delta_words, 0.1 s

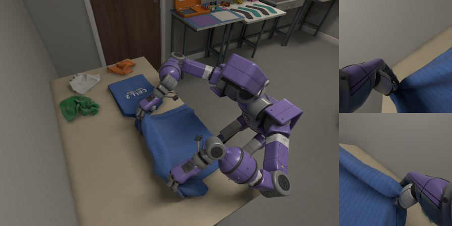R -111 757 670, -21 97 -14, -80 -26 -54, 1, tips 10 46 121, 18 60 126, 4 64 127, -13 55 120. L 33 751 327, -22 97 -12, 85 26 46, 0, tips 11 -49 121, 19 -58 125, 3 -57 126, -12 -51 122. Base. Camera 1697, 1 73 69, 100 -2 0

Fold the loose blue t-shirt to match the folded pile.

R left 14 down 3 near 11 tipleft 1 close 1t509527485i502475489m500484493r501499500 L left 22 down 2 near 14 tipleft 1t509474484i501522490m502512494r500500500 B500500500
